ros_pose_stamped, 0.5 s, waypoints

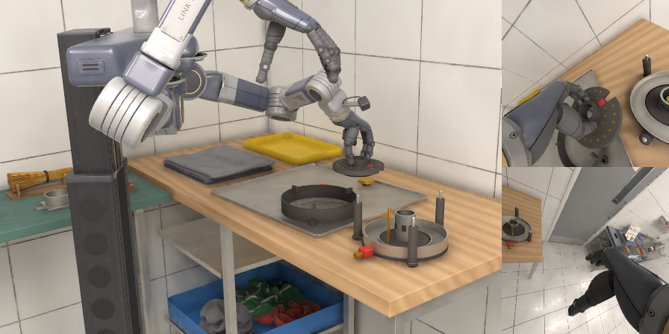R 367 -429 490, 0 0 -100, 100 0 0, 96, tips 15 -12 123, 21 106 124, 4 106 125, -13 107 122, -28 104 102. L 535 126 186, 0 0 -100, -71 -71 0, 41, tips 16 -19 124, 24 -76 126, 5 -75 126, -10 -43 56, -22 -42 51. Base. Camera 342 -1493 647, -5 96 -28, 100 4 -4
right_pose: {position: {x: 0.3671, y: -0.4287, z: 0.4904}, orientation: {x: -0.707, y: -0.707, z: 0.000, w: 0.001}}
right_gripper: {position: 0.0960}
right_thumb: {thumb_x: 0.0150, thumb_y: -0.0120, thumb_z: 0.1231}
right_index: {index_x: 0.0211, index_y: 0.1056, index_z: 0.1242}
right_middle: {middle_x: 0.0040, middle_y: 0.1063, middle_z: 0.1253}
right_ring: {ring_x: -0.0125, ring_y: 0.1067, ring_z: 0.1216}
right_little: {little_x: -0.0281, little_y: 0.1044, little_z: 0.1022}
left_pose: {position: {x: 0.5354, y: 0.1260, z: 0.1860}, orientation: {x: -0.924, y: 0.382, z: 0.000, w: 0.000}}
left_gripper: {position: 0.0411}
left_thumb: {thumb_x: 0.0160, thumb_y: -0.0191, thumb_z: 0.1243}
left_index: {index_x: 0.0243, index_y: -0.0757, index_z: 0.1256}
left_middle: {middle_x: 0.0052, middle_y: -0.0747, middle_z: 0.1255}
left_ring: {ring_x: -0.0104, ring_y: -0.0425, ring_z: 0.0558}
left_little: {little_x: -0.0221, little_y: -0.0419, little_z: 0.0507}
base: {forward: 0.0000, left: 0.0000, turn_left: 0.000}

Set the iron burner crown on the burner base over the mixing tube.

right_pose: {position: {x: 0.3671, y: -0.4292, z: 0.4902}, orientation: {x: -0.707, y: -0.707, z: 0.000, w: 0.001}}
left_pose: {position: {x: 0.5475, y: 0.1082, z: 0.1876}, orientation: {x: -0.872, y: 0.489, z: -0.001, w: 0.001}}
left_gripper: {position: 0.0267}
left_thumb: {thumb_x: 0.0180, thumb_y: -0.0591, thumb_z: 0.1103}
left_index: {index_x: 0.0213, index_y: -0.0527, index_z: 0.1196}
left_middle: {middle_x: 0.0059, middle_y: -0.0542, middle_z: 0.1174}
left_ring: {ring_x: -0.0106, ring_y: -0.0428, ring_z: 0.0557}
left_little: {little_x: -0.0217, little_y: -0.0419, little_z: 0.0506}
base: {forward: -0.0007, left: 0.0004, turn_left: 0.000}
